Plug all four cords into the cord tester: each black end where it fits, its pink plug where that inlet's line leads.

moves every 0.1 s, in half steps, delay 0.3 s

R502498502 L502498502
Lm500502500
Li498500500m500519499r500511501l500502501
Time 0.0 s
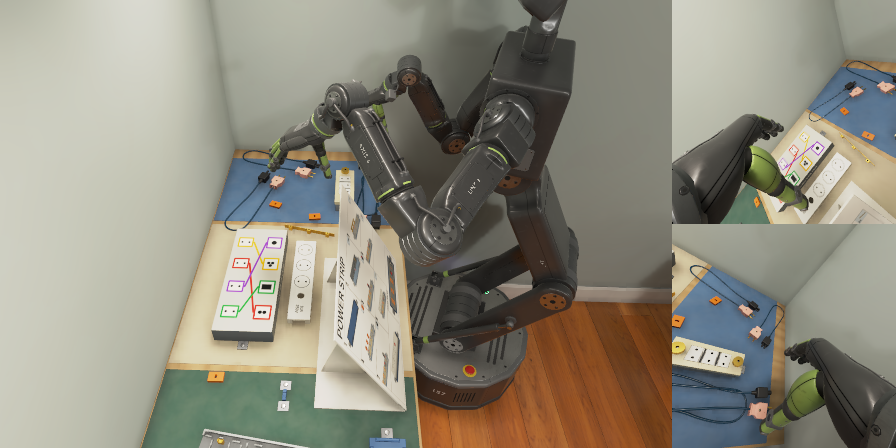C545 R524701559500600500406501535096t515488623i521606624m504606625r487607622l472604602e592711565 L483662460499600500593501464096t515512623i521394624m504394625r487393622l472396602e545654399

Li496500500m500544485r500542494l502524507
L504496502i495500500m501556462r502564467l506554496
Lm502543456r503553448l507562468
Li498500500m502519467r502525453l504539454
Ll501513464
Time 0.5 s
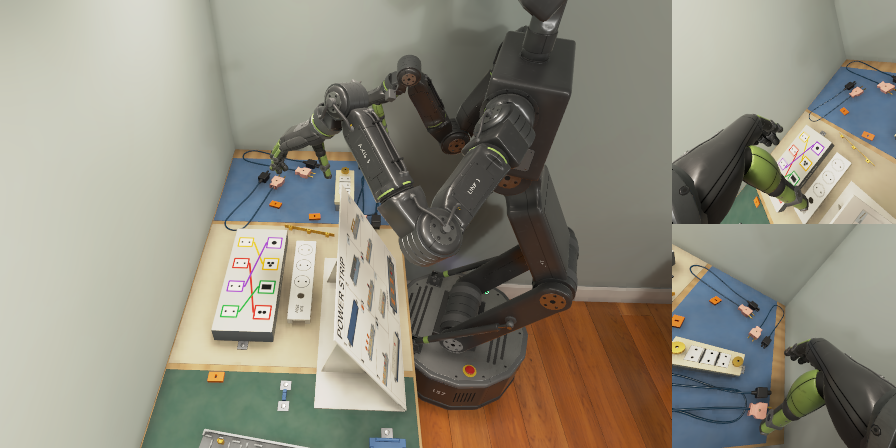C545 R524701559501600500406501535096t515488623i521606624m504606625r487607622l472604602e592711565 L483663460499600500593501464087t515512623i518395624m504426618r487420621l473409608e545654399

Lm501501493r500500492l501500485
Lm500500496l501500497
Rm500498500 Lr500500498l501500498
Ri498500500m500481499r500489501l500498501
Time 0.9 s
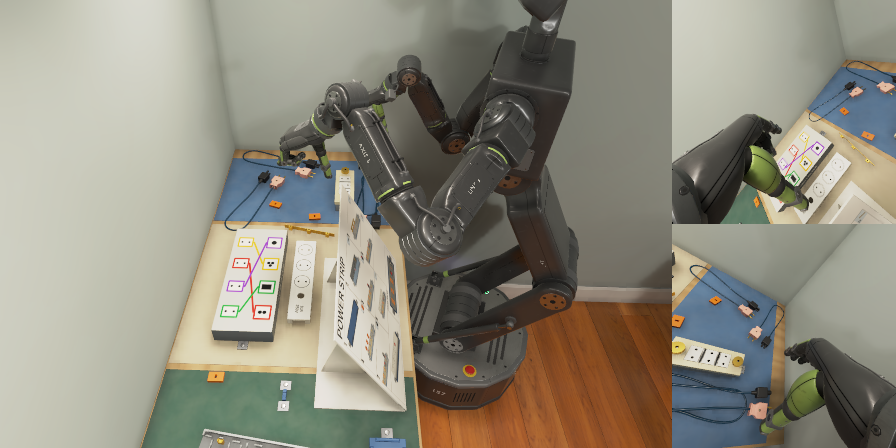C545 R524701559501600500406501535096t515488623i521606624m504606625r487607622l472604602e592711565 L483662460499600500593501464072t515512623i516395624m506456578r490460569l478461564e545654399

Ri496500500m500456485r500458494l502476507 Ll500500498
Ri495500500m502444462r502436467l506446496 Ll500500498
Rm502457456r503447447l507438468
Ri498500500m502481467r502475452l504461454
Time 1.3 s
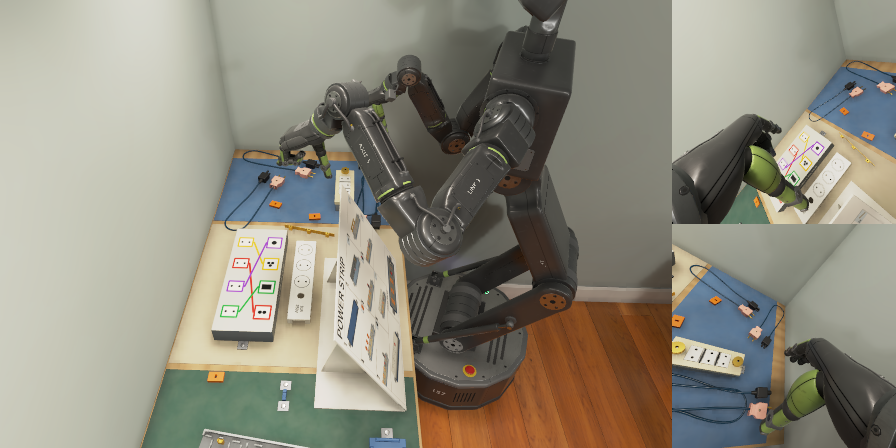C545 R524701559501600500406501535096t515488623i520606624m504595625r487601622l472603603e592711565 L483662460499600500593501464072t515512623i516395624m506456575r490460566l479461562e545654399

Rm501495486l501487464
Rm500498493l501500485
Rm500500495r500500498l501500497 Lt500499500i500501500
Rl501500498 L502486504t500488501i499511501
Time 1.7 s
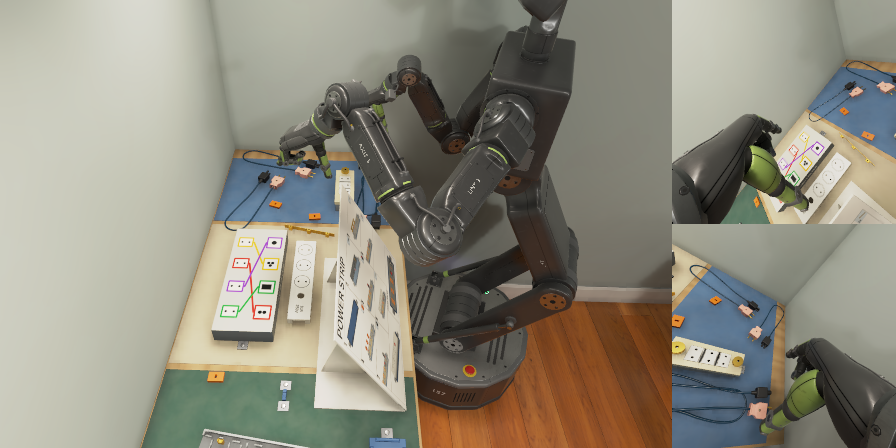C545 R524701559501600500406501535071t515488623i516604624m506544580r490540570l478538570e592711565 L483662460499600500593501464072t515512623i516395624m506456575r490460566l478461560e545654399

L502468506
Rl500500498 L501450518498498502500t500485501i500515501
Rl500500498 L502440536t500487500i500514500
L502438564496496500500t500486500i500513500e428478565
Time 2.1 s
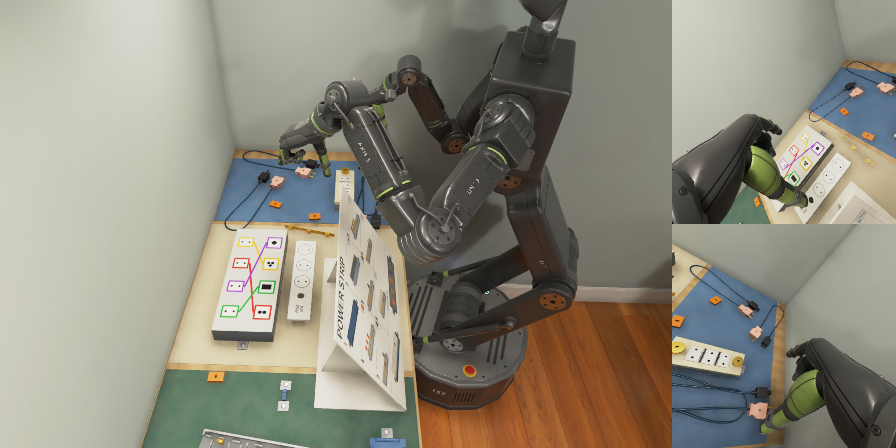C545 R524701559501600500406501535072t515488623i516605624m506544574r490540567l479539562e592711565 L483661460499600500593501464062t515506624i515401625m506456575r490460566l478461560e544654400

L503442588494492500500t500487500i500512500e428454569
L504452602492490502500t500488500e434440572
L505462608492490504500t501485498i502516498m500500498r500500499l501500498e442440574
R504498500e498502498 L503474608494490504500t500498500i500505500m500500499r501500500l500500499e452438575
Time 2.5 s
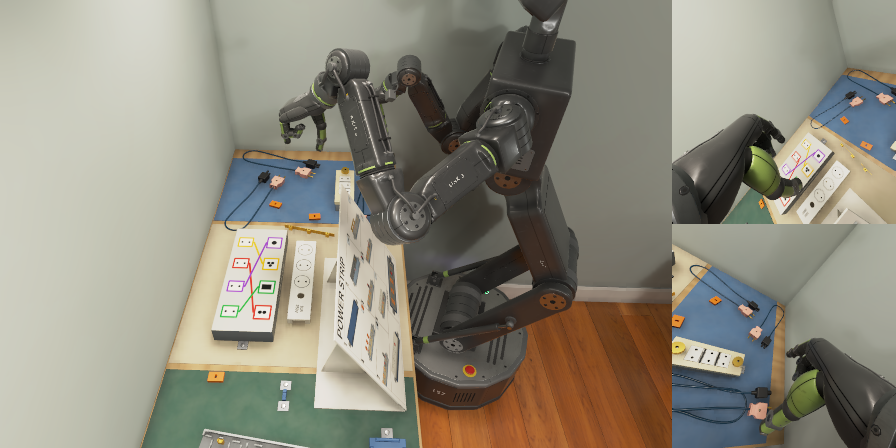C545 R524701559501600500406501535072t515488623i516605624m506544574r490540567l478539560e592711565 L483649470499600498594500467038t515489624i515418625m506456575r490460566l478461560e532653410

L502482606494490502500t500499500r501500500e462436574
L502488594494492502500t501484496i501516496m500500499r500500499l500500499e474440564
L503494578496494502500t500499500i500502500m500500501r499500500l501500500e483448555
L504498560498494502500t499503501i499496501e490460541
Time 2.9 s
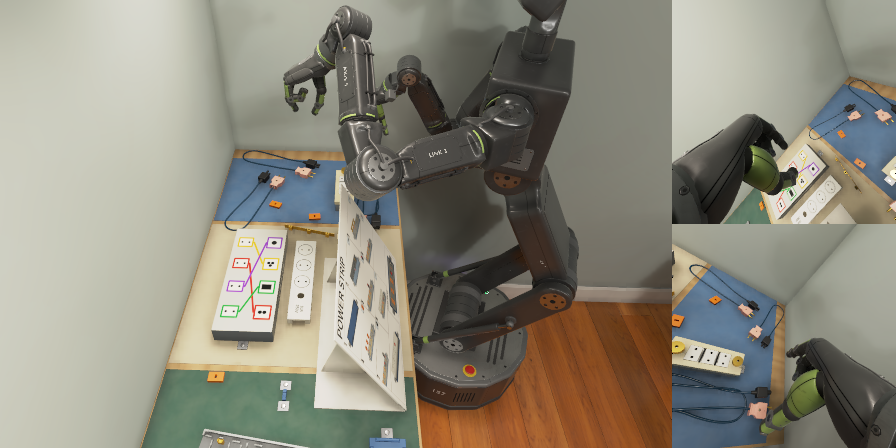C545 R524701559501600500406501535072t515488623i516605624m506544574r490540567l478539560e592711565 L483643492497600493597500474020t515478624i516430625m506456574r490460566l479461559e520640426

L505498542498496500500t499510502r500500501l500500501e494474530
L503498524e497484518
Li500498500
L502498502500500502500
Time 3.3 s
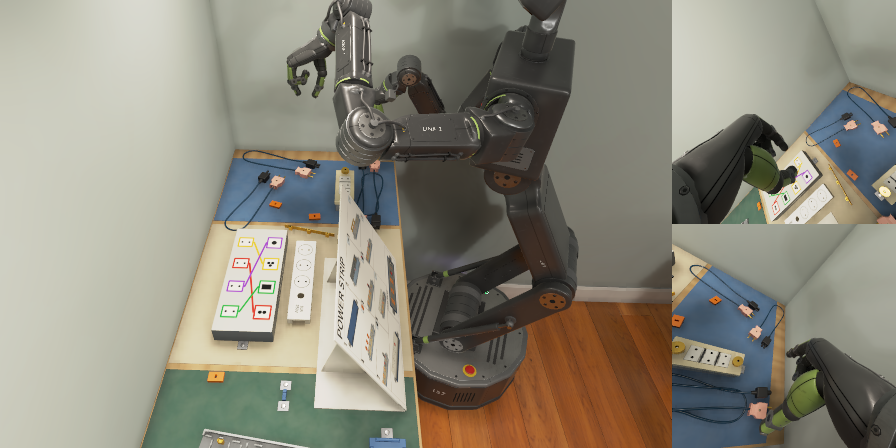C545 R524701559501600500406501535072t515488623i516605624m506544574r490540567l478539560e592711565 L483642508497599489598501479018t515476624i515430625m506456574r490460566l479461559e515628438

hold
hold
B496501497
B487504490
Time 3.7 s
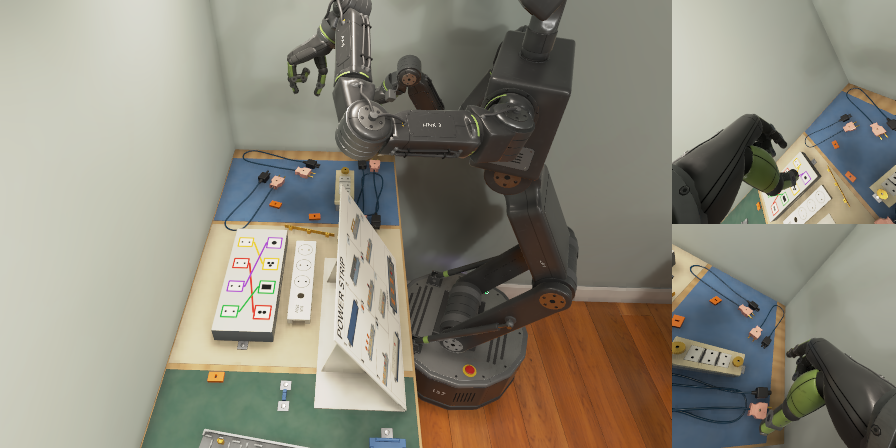C545 R524701558501600500406501535072t515488623i516605624m506544574r490540567l478539560e592711565 L483642509497599489598501479023t515479624i515427626m506456574r490460566l478461560e515626441

B474509479
B462514469
B452517461
B445519456
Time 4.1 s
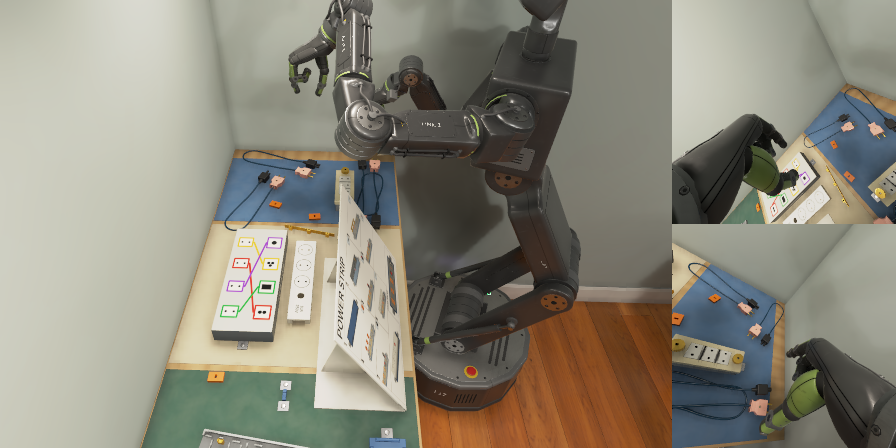C545 R527701559501600500407501537072t515488623i516605624m506544574r490540567l478539560e594711564 L484642511497599489597500477023t515479624i515427626m506456574r490460566l478461560e516626441

B441521453
B441522452
B444521454
B449519458
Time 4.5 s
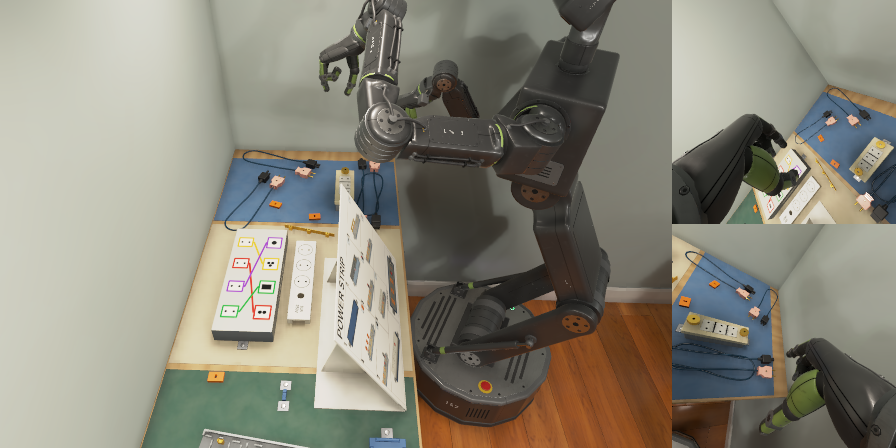C545 R552700553500600500412500548072t515488623i516605624m506544574r490540567l478539560e615711553 L504641511495599489594501466023t515479624i515427626m506456574r490460566l478461560e524626438

B457515465
B468511473
B480507483
hold
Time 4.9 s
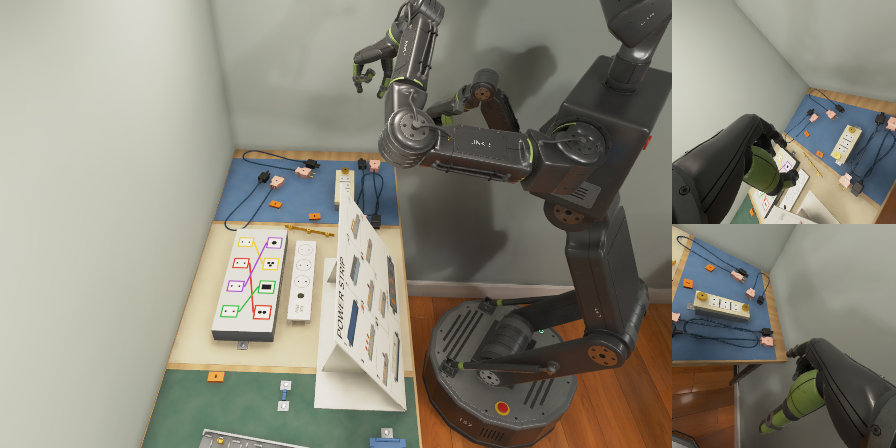C545 R576700545500600500419500559072t515488623i516605624m506544574r490540567l478539560e640711535 L523642509494599490589501454023t515479624i515427626m506456574r490460566l478461560e534626435

hold
L496504506 B500500500
L496520500496494502500e500500494
L497536488494488504500e501492490
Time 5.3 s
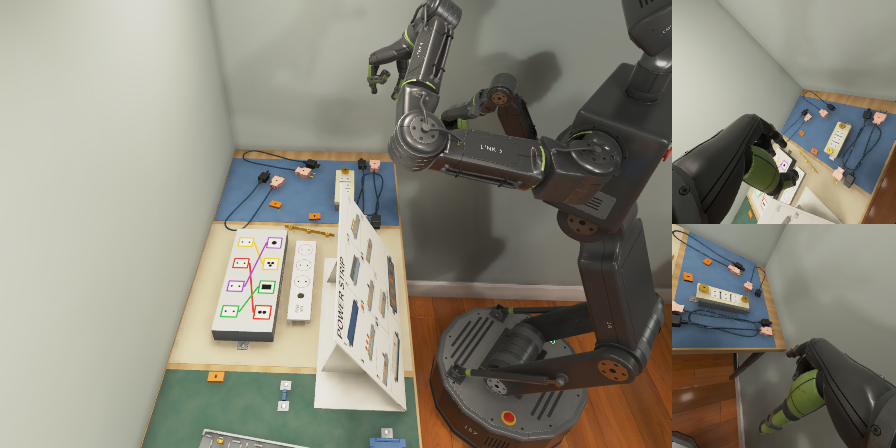C545 R583700542500600500422500562072t515488623i516605624m506544574r490540567l478539560e649711527 L529641508493599491587501450023t515479624i515427626m506456574r490460566l478461560e538626433

L497556482490484507500e501490488
L491578487486480507500e500500502
L486602493484476505500e499508514
L486620495482474505500e498520528
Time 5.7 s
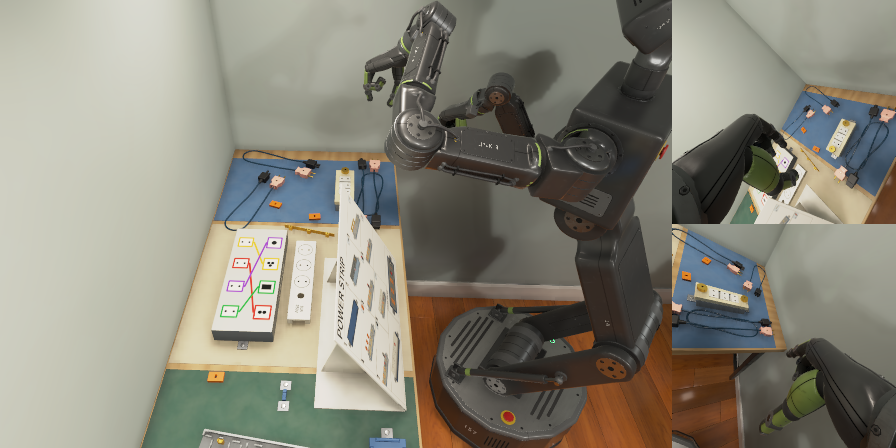C545 R583701542501600500422501563072t515488623i516605624m506544574r490540567l478539560e649711527 L527648507492599487589501455023t515479624i515427626m506456574r490460566l478461560e538625432

L490624495482474505500
L496624496484476505500
L502624498486480503500
L506626500488482503500e503556548
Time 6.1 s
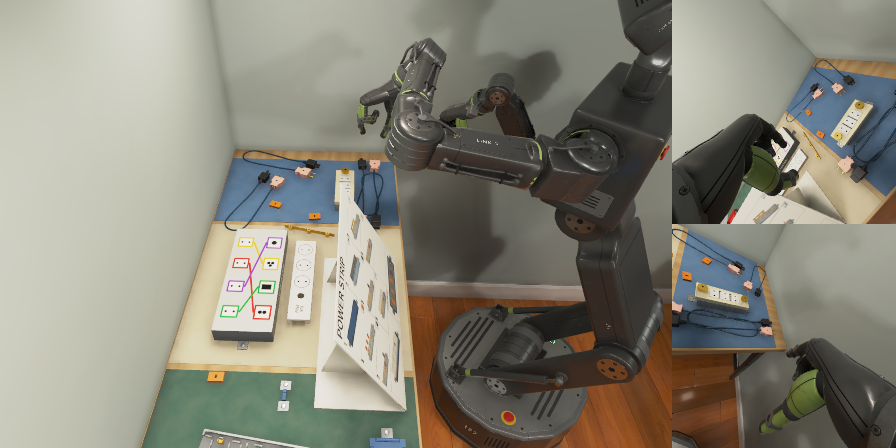C545 R583701542501600500422501563072t515488623i516605624m506544574r490540567l478539560e649711527 L524671505492596473596500471023t515479624i515427626m506456575r490460566l478461560e538627434

L510626505490484503500
L515622509490486503500
L521618513492490500500
L523610515496494500500
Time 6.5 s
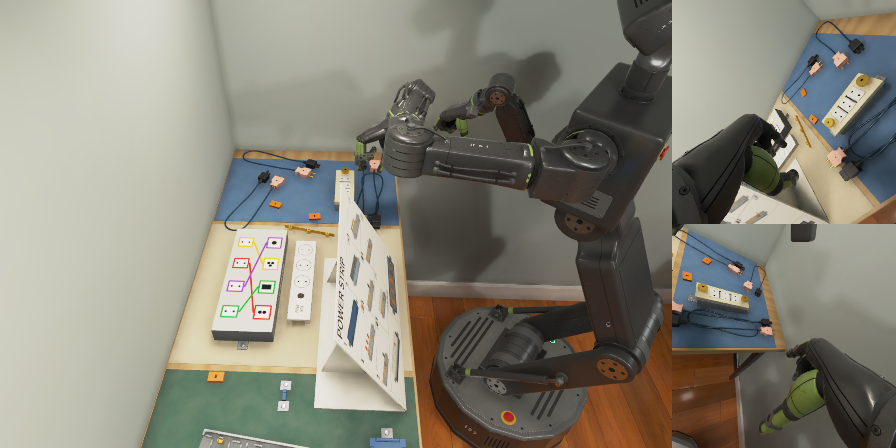C545 R583701542501600500422501563072t515488623i516605624m506544574r490540567l478539560e649711527 L523698504495593463599500486023t515479624i515427626m506456575r490460566l478461560e537639443

L523592513498496502500e520552539
L521572511e518538533
L517550511500498500500
L514534507
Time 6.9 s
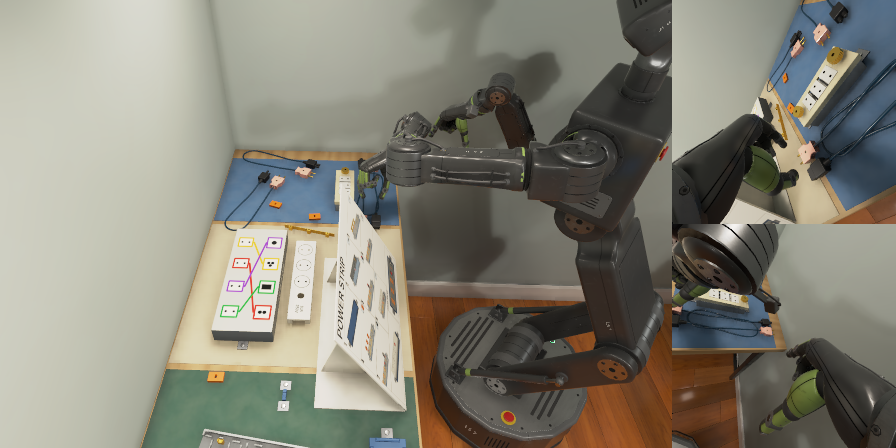C545 R583701542501600500422501563072t515488623i516605624m506544574r490540567l478539560e649711527 L527723507498591458600499493023t515479624i515427626m506456575r490460566l478461560e540653453

L508514504
hold
hold
hold
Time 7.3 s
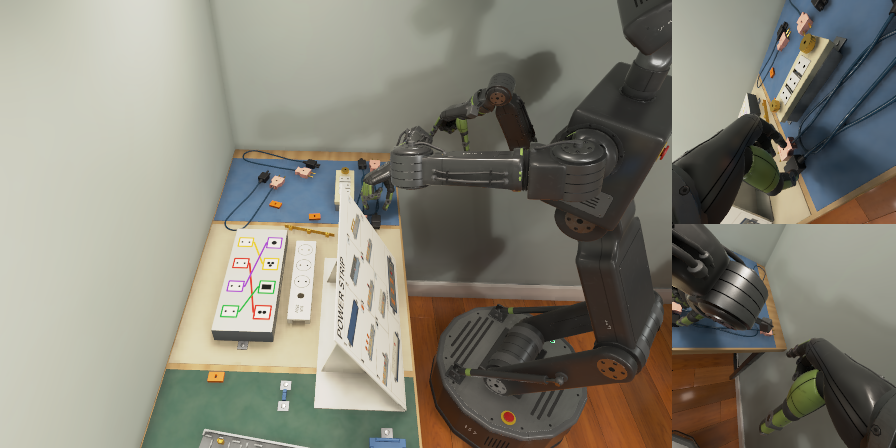C545 R583701542501600500422501563072t515488623i516605624m506544574r490540567l478539560e649711527 L530734509498590457600499495023t515479624i515427626m506456575r490460566l478461560e543660458

hold
hold
L502494500
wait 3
L504500500
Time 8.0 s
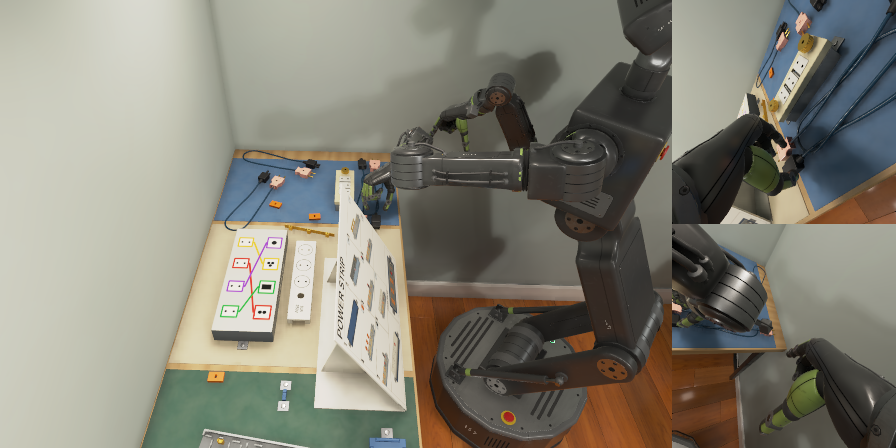C545 R583701542501600500422501563072t515488623i516605624m506544574r490540567l478539560e649711527 L530734509498590457600499495023t515479624i515427626m506456575r490460566l478461560e544660458

L502504500500498502500
L502508498500496502500
L502510498
L502510500
L502508500
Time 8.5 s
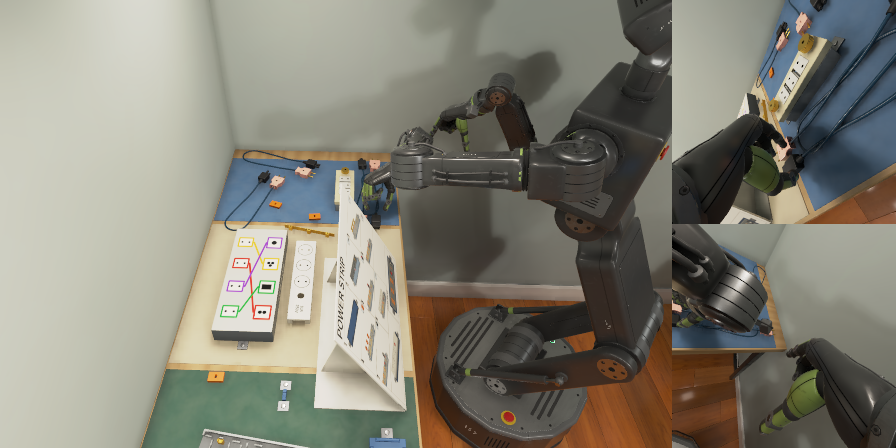C545 R583701542501600500422501563072t515488623i516605624m506544574r490540567l478539560e649711527 L530734509498590457600500495023t515479624i515427626m506456575r490460566l478461560e544660458

L502508500
L502510500
L502510500
L502510500
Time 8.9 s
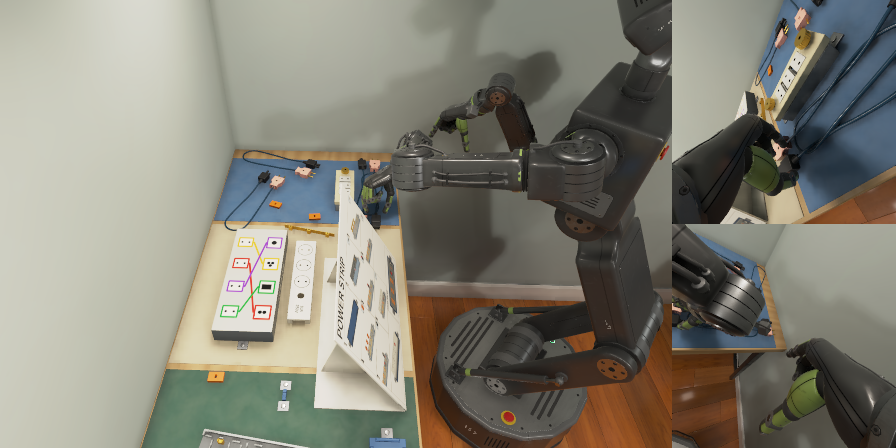C545 R583701542501600500422501563072t515488623i516605624m506544574r490540567l478539560e649711527 L530737509498590457600500496023t515479624i515427626m506456575r490460566l478461560e544662459

L502508500
L502508500
L502508500
L502510500
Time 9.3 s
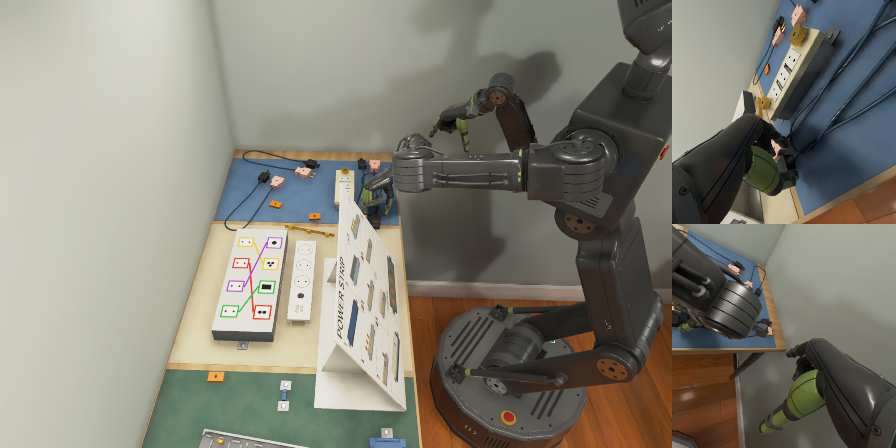C545 R583701542501600500422501563072t515488623i516605624m506544574r490540567l478539560e649711527 L530739509498590457600500497023t515479624i515427626m506456575r490460566l478461560e545664459

L502510500
L504496498
L502496498
hold
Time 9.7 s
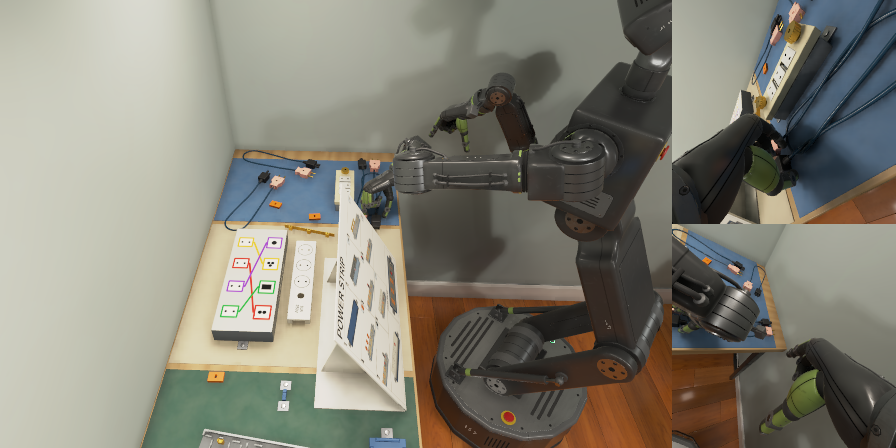C545 R583701542500600500422501563072t515488623i516605624m506544574r490540567l478539560e649711527 L530741509498590457600501497023t514480624i515427625m506456574r490460566l478461560e546665460

hold
hold
L504498500
L504498494
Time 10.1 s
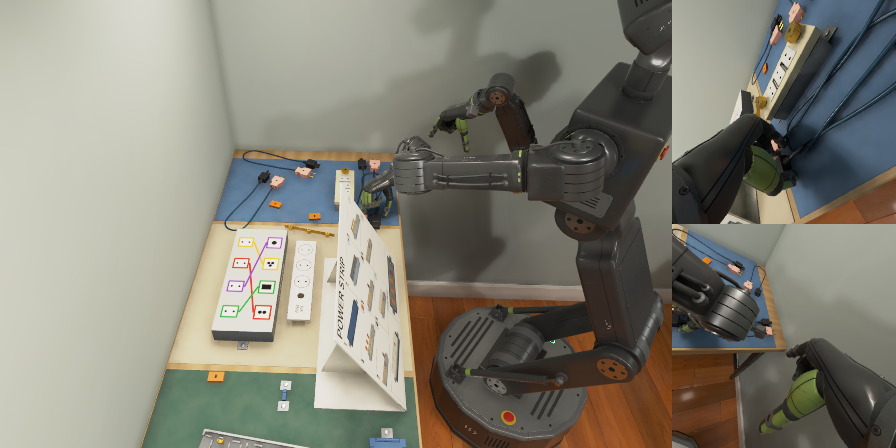C545 R583701542501600500422501563072t515488623i516605624m506544574r490540567l478539560e649711527 L530741509498590457600500497023t515479624i515427625m506456574r490460566l478461560e546665460

L503496482
L500496472
L500496470
L501496478
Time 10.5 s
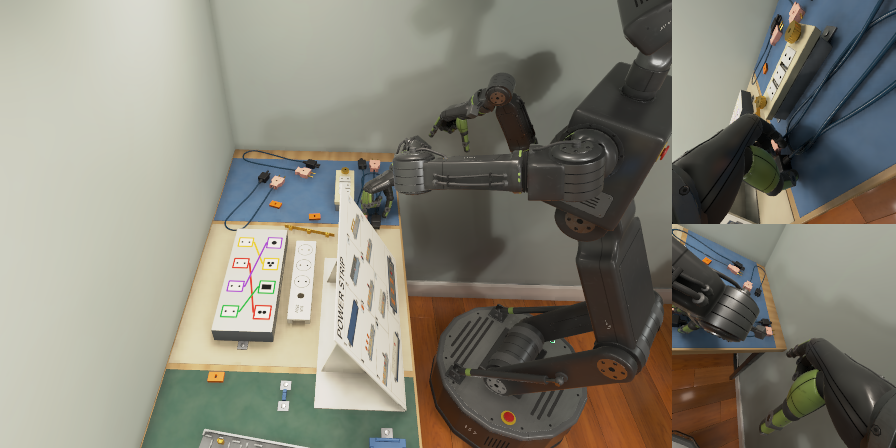C545 R583701542500600500422501563072t515488623i516605624m506544574r490540567l478539560e649711527 L530741509498591458600500496023t515479624i515427625m506456575r490460566l478461560e545665459

L501496488
Lt500495500i500505500
hold
Li500505500
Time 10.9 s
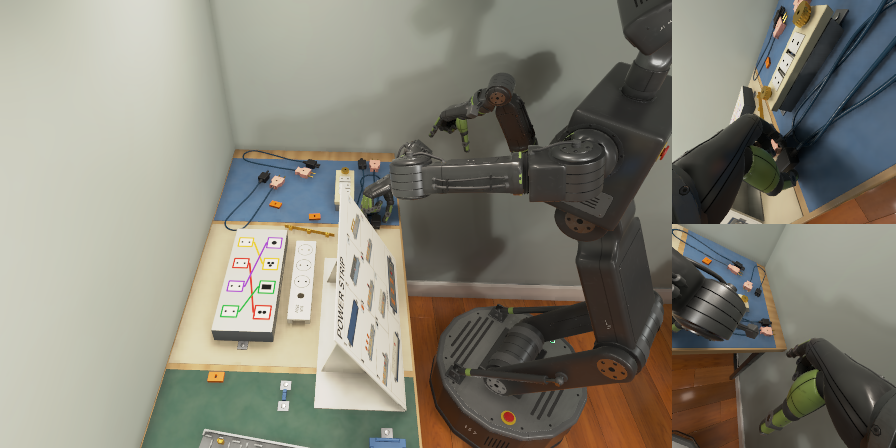C545 R583701542501600500422501563072t515488623i516605624m506544574r490540567l478539560e649711527 L530741503498591458600500496023t515479624i515427626m506456575r490460566l478461560e543664454

Lt500496500i500505500
Li500505500
Lt500497500i500505500
Lt500496499i500506498
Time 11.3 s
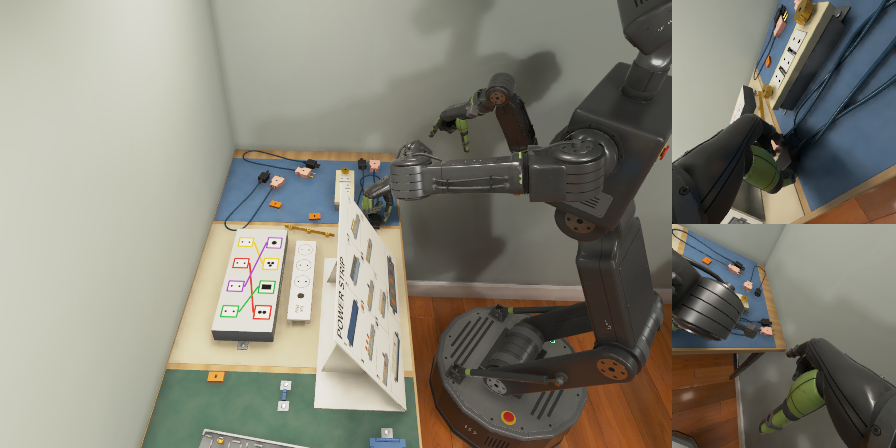C545 R583701542501600500422501563072t515488623i516605624m506544574r490540567l478539560e649711527 L530741503498590457600500496017t515475624i515431626m506456574r490460566l478461560e543664454

Lt502480494i503521493m500500497r500499498l501500498
Lt504466486i506533484r500500497
Lt505460481i507537480m500500497l501500497
Li508537480m500500497r500500497l501500497
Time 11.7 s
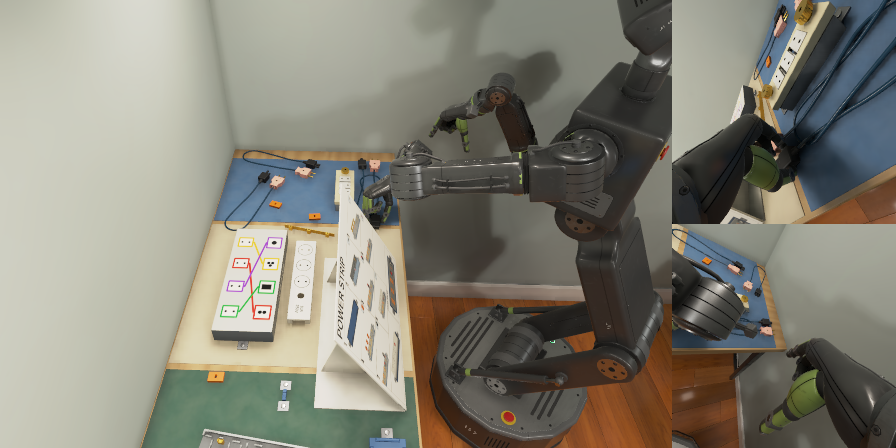C545 R583701542501600500422501563072t515488623i516605624m506544574r490540567l478539560e649711527 L530740503498590457600500496013t515474624i515434626m506456574r490460566l478461560e543664454

Li507537480m500500497r500500497
Lm500500497r500500497l501500498
Lm500500497r500500497l500500498
hold
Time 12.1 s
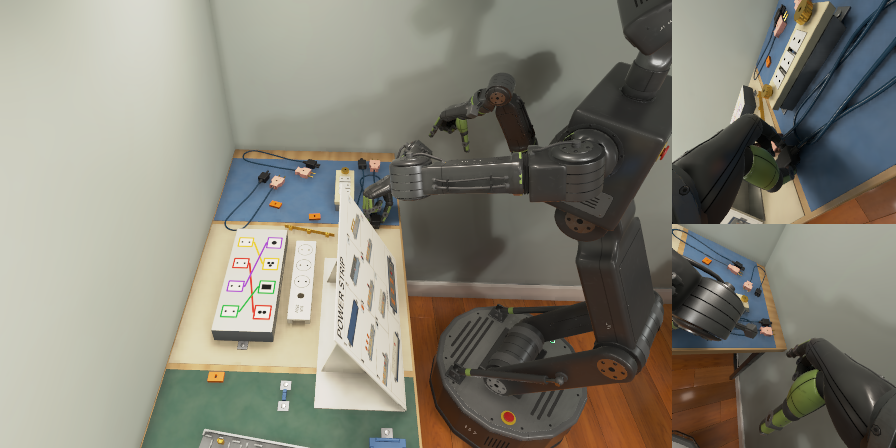C545 R583701542501600500422501563072t515488623i516605624m506544574r490540567l478539560e649711527 L530741503498590457600500496010t515471624i516436625m506456571r490460563l479461557e543664454

L502492500i507538480m500500497r500499497l500500498
L502484500
L502472502m500500497l500499498
L502462508500502500500
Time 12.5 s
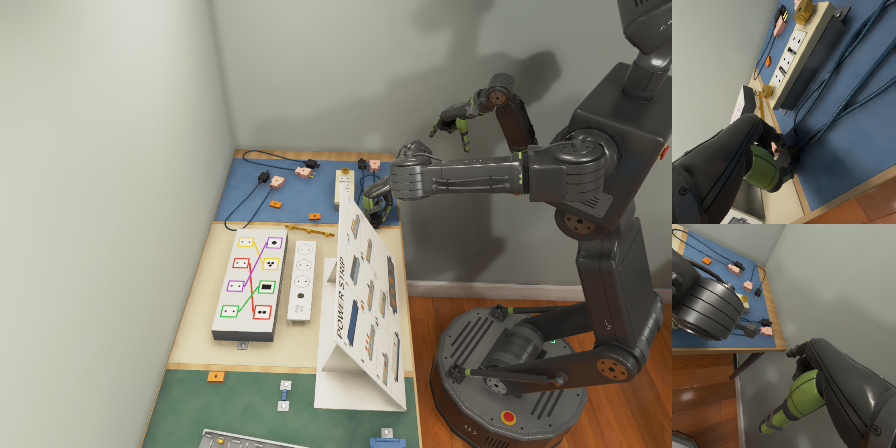C545 R583701542501600500422501563072t515488623i516605624m506544574r490540567l478539560e649711527 L530741503498590457600500496010t515471624i516436625m506456567r490460560l479461554e543664454

L501462520500504500500m500499498r499499499
L500476538500508500500
L499488552500512500500m500499499l500499499
L499496556500514500500r500499499e515494543
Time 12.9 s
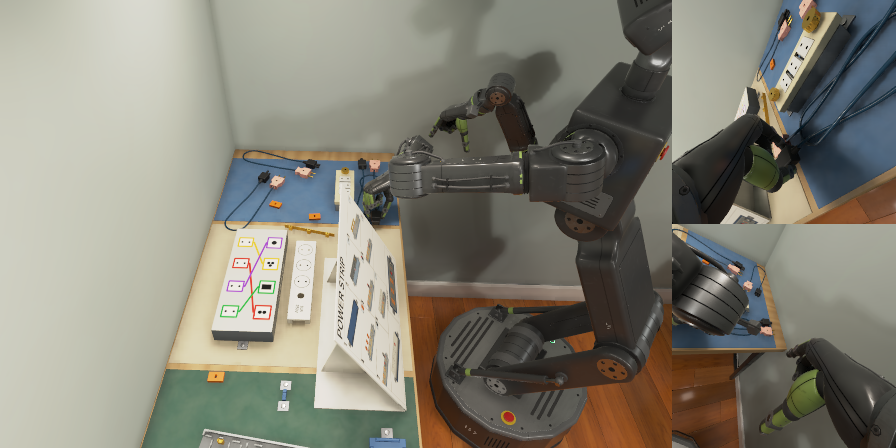C545 R583701542501600500422501563072t515488623i516605624m506544574r490540567l478539560e649711527 L530736503498591458600500496010t515471624i516436625m506456564r491459558l479460552e543662453

L501498556500514500500e517496545
L501498554502512502500e519502543
L501504548502510502500e518504535
L500512532500508500500
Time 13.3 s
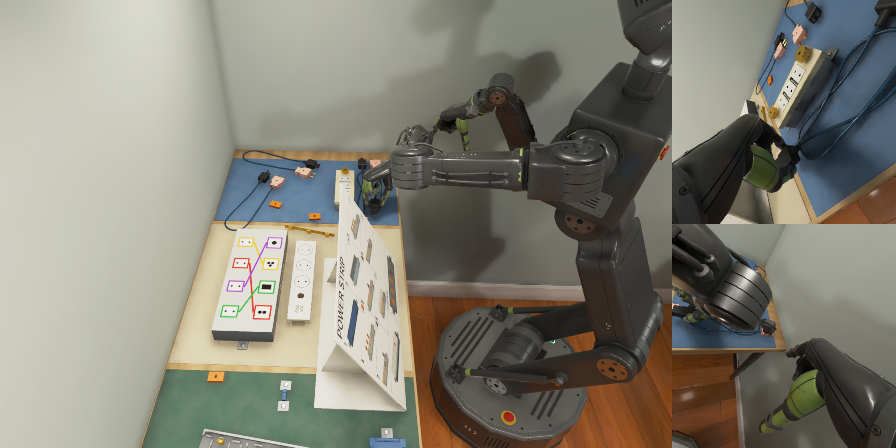C545 R583701542501600500422501563072t515488623i516605624m506544574r490540567l478539560e649711527 L529733513495590458599500488011t515471624i516436625m507455563r490458557l478459551e544660460

L501518516500506500500
L502518506
L502512500
hold
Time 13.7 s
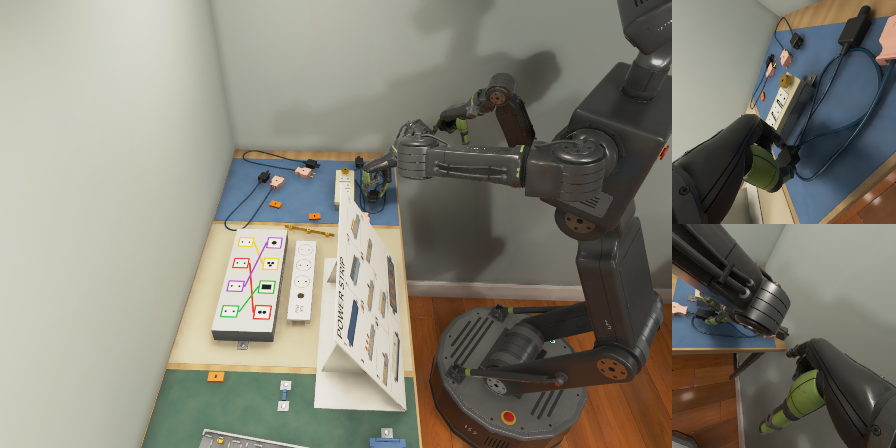C545 R583701542501600500422501563072t515488623i516605624m506544574r490540567l478539560e649711527 L529734523492590458598500481011t515471624i516436625m507455563r490458556l478459551e548661468

hold
hold
L504500500
L506502500
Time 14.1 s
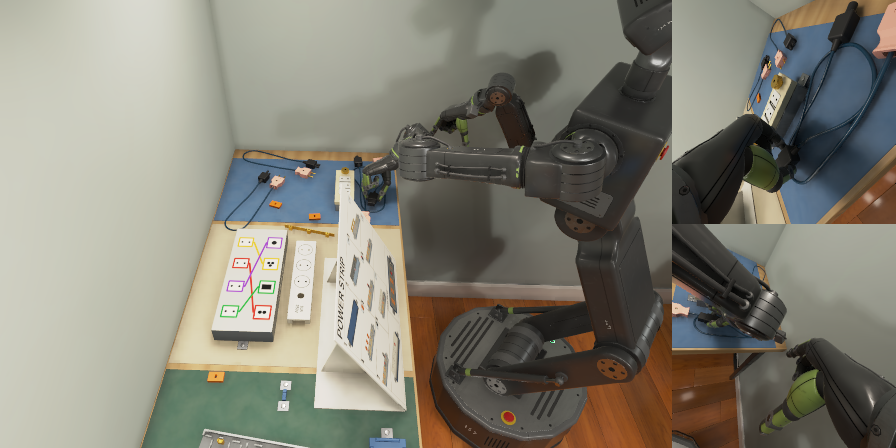C545 R583701542500600500422501563072t515488623i516605624m506544574r490540567l478539560e649711527 L529737524491591458598500479011t515471624i516436625m507455563r490458556l478459551e549663468

L508506500
L508508500
L508508500
L506508500
L504506500t504465485i506535483r500499499l500499500
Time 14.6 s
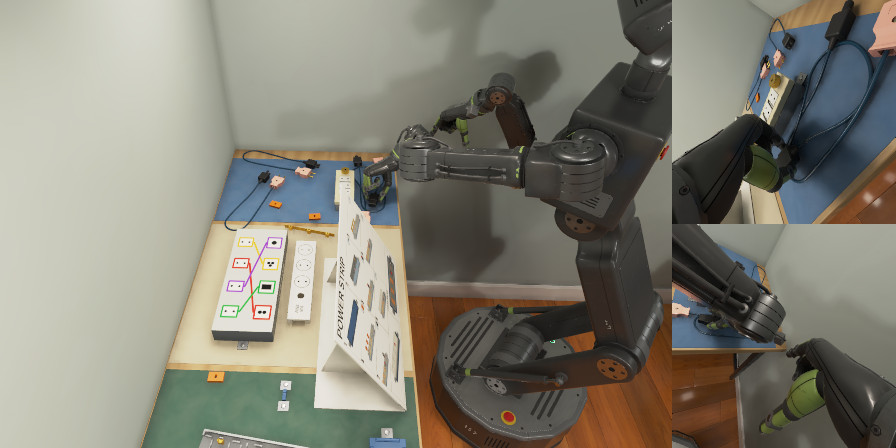C545 R583701542500600500422501563072t515488623i516605624m506544574r490540567l478539560e649711527 L529738524491591459598500479011t515471624i516436625m507455563r490458556l478459551e549663469

L502504500t501483495i502517494
Lt500501500i500499500r500501500l500501500
Lt500502500i500497500r500501500l500501500
Lt501504500i501496500
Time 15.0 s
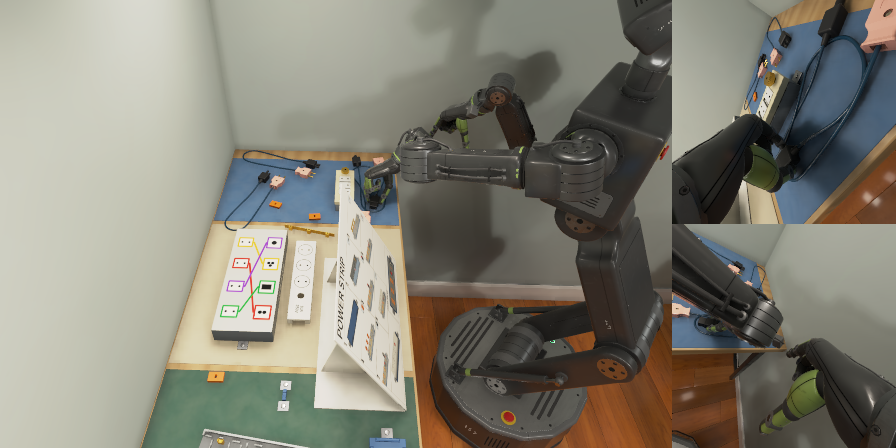C545 R583701542501600500422501563072t515488623i516605624m506544574r490540567l478539560e649711527 L530741524491591459598500479011t515471624i516436625m507455563r490457556l478459551e550665469

Lt501509500i500491500m500501504r500500503l501501503
Lt501509500i500491500m500501506r500501504
Lt500506500i499495500r500501507l501501506
Lt500501500m500500506
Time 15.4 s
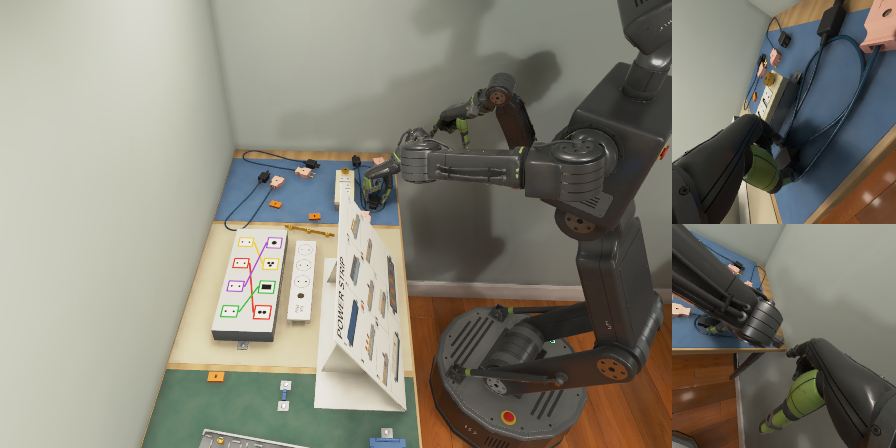C545 R583701542500600500422501563072t515488623i516605624m506544574r490540567l478539560e649711527 L530741524491591459598500479016t515475624i516432625m507455563r490458556l478459551e550665469

Lm500501505r500500503
Lm500501505r500500502l500500502
Lr500500502l500500502
hold
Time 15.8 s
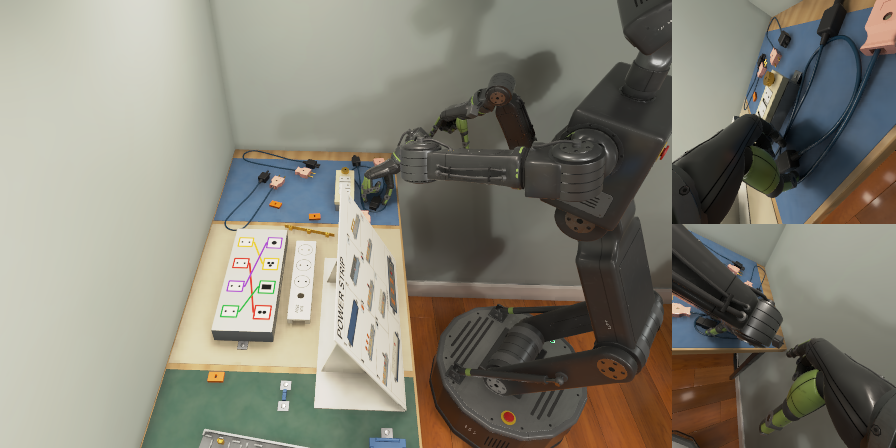C545 R583701542501600500422501563072t515488623i516605624m506544574r490540567l478539560e649711527 L530741524491591459598500480026t515481624i515425625m507456570r490459563l479461557e550665469

Rt500502501i500498501 L502496498t500503500i500497500r500500502
Rt500512501i499489501 L502482498l500500501
Ri499489501 L502460500
Rt500513501i500486501 L502436502
Ri500487500 L504418500e484456493
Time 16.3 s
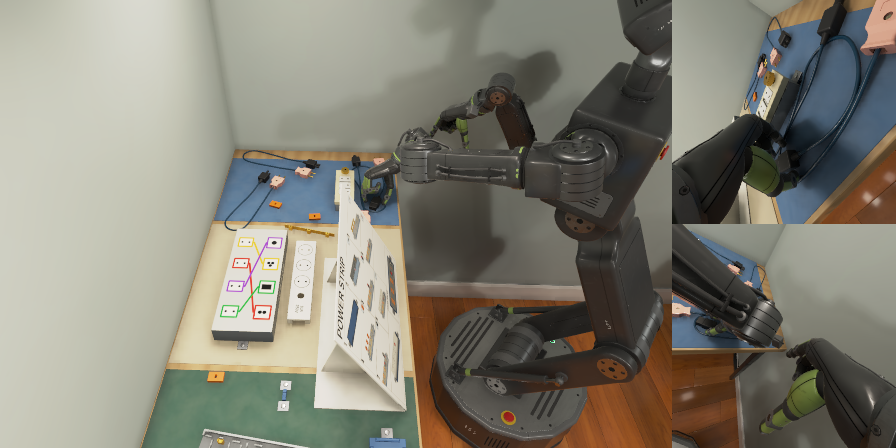C545 R583701542501600500422501563071t515489623i516604624m506544574r490540567l478539560e649711527 L530740524491591458598500480026t515482624i515424625m507457574r490459565l478461559e550665469

R504498502502498500500t500505498i500487500 L504396500502498500500e481444491
R506500504504496498500t500509500i500489500 L508378502504496498500e481434487
R508502507506492496500t500511500i500489500e505500524 L512370503508496498500e483434487
R511502513508486494500t500512500i500495500e510498535 L516368505510496497500e489430489
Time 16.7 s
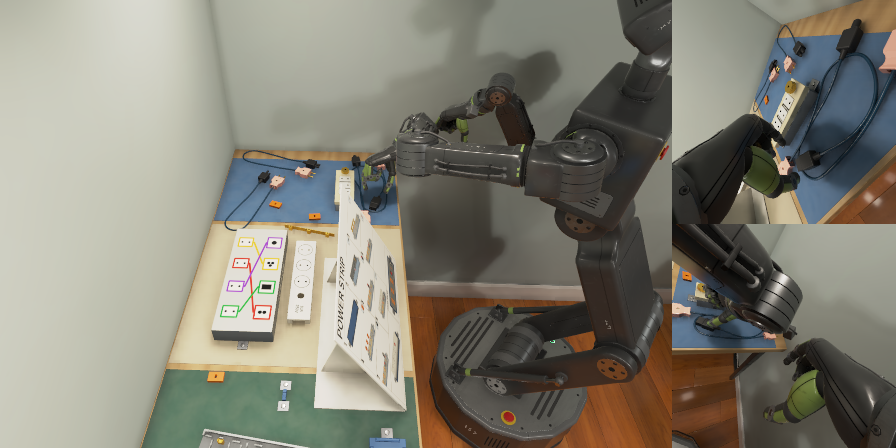C545 R583701542501600500422501562047t515503625i515586626m506544574r490540567l478539560e649711527 L530726524491591459598501480029t515484624i515423625m507457574r490459566l478461560e547658467

R517504523513476491500t500509500i500495500e521496555 L525374509516492497500e494414492
R524508535521468489500t500500499i500496500l501500499e535496574 L535386514524488497500e502402494
R531512544529460486500t501516497i502478495m500500498r500501498l501500498e554488601 L543418515528486496500e506420494
R537514548533454486500t500503500i500499500m500500501r500500499l500500499e569478612 L545456515530486496500e504460494
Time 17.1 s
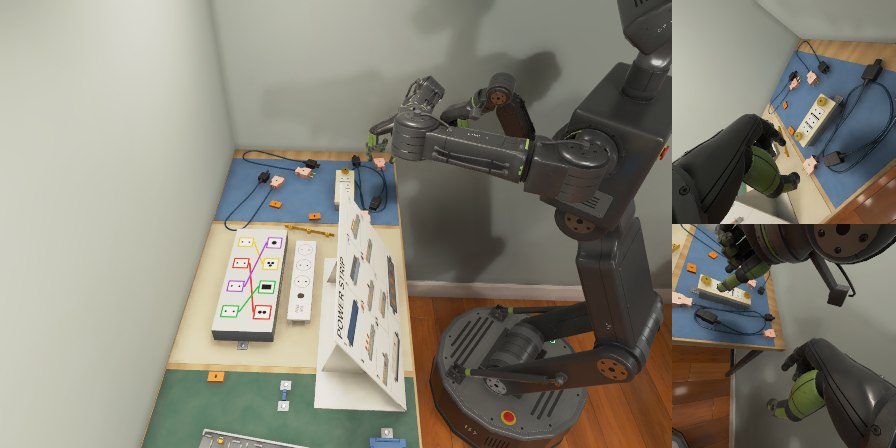C545 R585702545504600505417501556030t515515625i515575625m506544574r490540567l478539560e650711532 L533699525493594465598500483029t515484624i515423625m507457574r490459566l478461560e543644464

R539514548535452490500t501519497i502485496m500500499r500500498l500500499e582478595 L545492515530486496500e500496496
R537516548536452492500t499496501i499511502m500500502r500500501l500500501 L545516513530486496500
R537516546536454496500 L543532511528488498500
R537516544534456498500m500500501 L541544512526488500500
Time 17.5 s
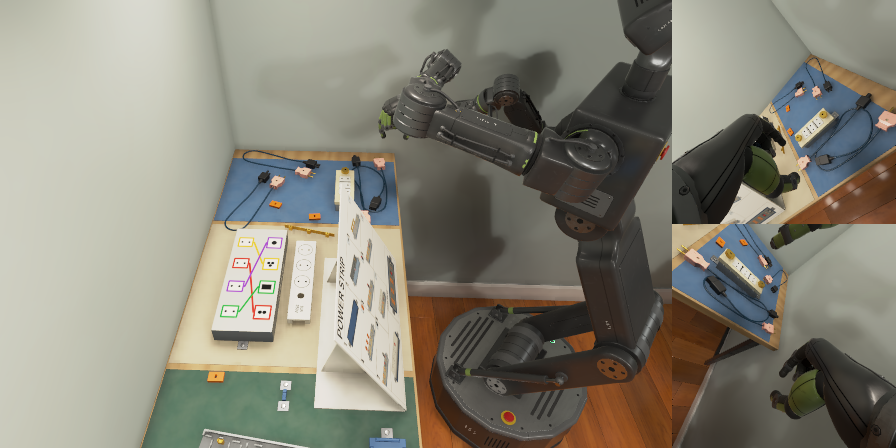C545 R591705555509595529404500528015t516524624i516565624m506544573r490540565l479539559e661708551 L542685529498599485600501492029t515484624i515423625m507457574r490459566l478461560e544628462

R534512538530460500500 L537546512524490501500
R528510532524468503500 L529544508520492501500
R520508525518476503500 L520536505514494499500
R513504515512484503500 L514526501510496499500
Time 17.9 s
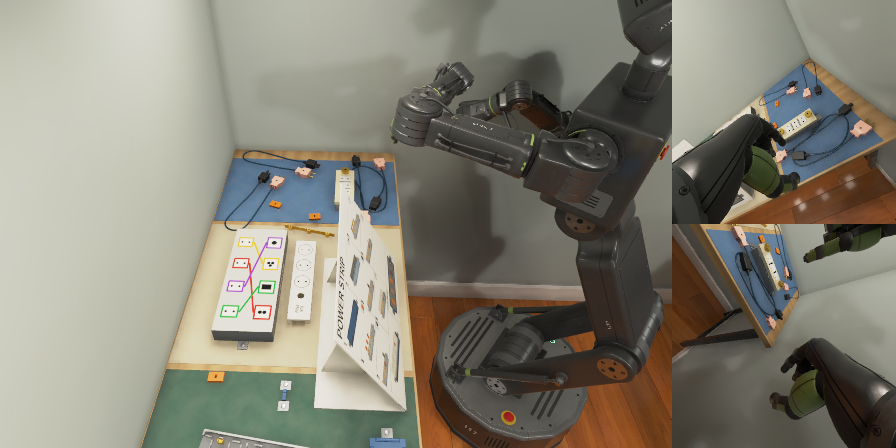C545 R599708566497584554400500494022t515521624i515572625m506544575r490540566l479539560e682704564 L551692533499600506600500502029t515484624i515423625m507457574r490459566l478461560e543633462

R508500507506490502500 L508512500
L502504498
hold
hold
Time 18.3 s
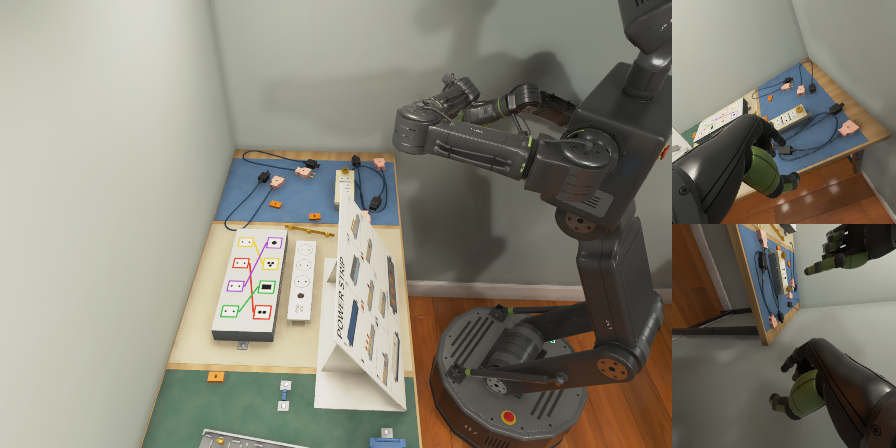C545 R602709571486577562402500478023t515521624i515573625m506544574r490540566l479539560e697699569 L555700535499599515600500506029t515484624i515423625m507457574r490459566l478461560e543640463

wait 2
R500498496
R500496496 L500498496
hold
L500498496
